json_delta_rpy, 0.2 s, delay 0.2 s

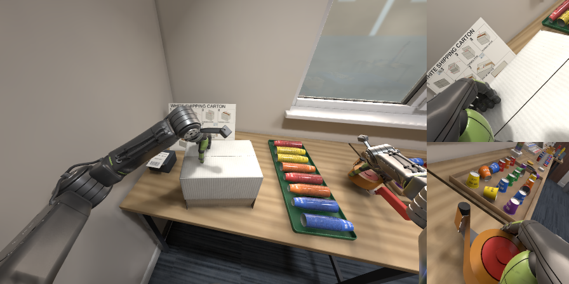R 486 -760 75, 23 -2 -97, -11 -99 0, 96, tips 17 -7 124, 21 113 121, 4 109 125, -14 104 121, -28 101 104. L 520 -11 247, 1 0 -100, -96 29 -1, 62, tips 15 -7 124, 21 -85 125, 4 -85 125, -13 -86 122, -28 -88 109. Base. Head -5 38. Camera 108 -12 619, 79 -6 -61, -8 -100 0

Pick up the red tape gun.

{"right": {"position": {"x": 8.0, "y": 9.7, "z": 21.7}, "rotation": {"roll": -3.6, "pitch": 6.9, "yaw": 12.0}, "grip": 0.91, "index": {"index_x": -0.5, "index_y": 1.5, "index_z": -0.5}}, "left": {"grip": 0.61}}
